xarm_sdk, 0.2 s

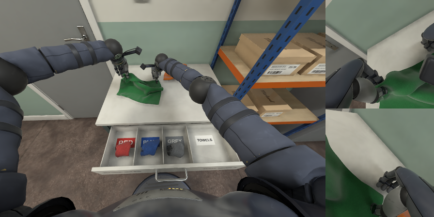R 778 -12 819, 2 0 -100, 97 22 2, 39, tips 15 20 124, 21 74 126, 4 74 125, -13 74 121, -28 77 109. L 702 159 918, 0 0 -100, -98 -20 0, 2, tips 18 -36 125, 21 -54 127, 1 -52 126, -13 -47 122, -28 -49 109. Base. Head -5 52. Camera 125 -6 1309, 61 -5 -79, -9 -100 0
right.set_servo_cartesian([777.9, -11.8, 818.7, 179.0, 0.1, 102.9])
right.set_gripper_position(341)
right.move_thumb(14.5, 20.1, 124.5)
right.move_index(21.1, 73.7, 125.6)
right.move_middle(3.9, 73.6, 125.4)
right.move_ring(-13.0, 74.1, 121.3)
right.move_little(-27.9, 76.8, 108.9)
left.set_servo_cartesian([702.4, 159.2, 917.7, -179.8, 0.1, -78.5])
left.set_gripper_position(14)
left.move_thumb(17.5, -36.2, 125.1)
left.move_index(21.1, -54.1, 126.7)
left.move_middle(1.1, -51.5, 126.1)
left.move_ring(-12.5, -47.3, 122.0)
left.move_little(-27.6, -48.7, 109.4)
base.move(0.0, 0.0, 0.0)
head.move(-5.0, 52.0)

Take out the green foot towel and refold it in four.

right.set_servo_cartesian([778.1, -11.7, 815.4, 179.0, 0.1, 102.9])
right.set_gripper_position(344)
right.move_thumb(14.6, 20.1, 124.5)
right.move_index(21.3, 73.4, 126.1)
right.move_middle(3.9, 73.5, 125.4)
right.move_ring(-12.9, 74.2, 121.2)
right.move_little(-27.8, 76.8, 108.9)
left.set_servo_cartesian([702.4, 159.1, 917.8, -179.8, 0.1, -78.6])
left.set_gripper_position(0)
left.move_thumb(19.8, -75.4, 105.0)
left.move_index(18.7, -28.1, 114.7)
left.move_middle(4.4, -40.9, 119.7)
left.move_little(-27.7, -48.7, 109.4)
base.move(0.1, 0.0, 0.0)
head.move(-4.9, 52.0)
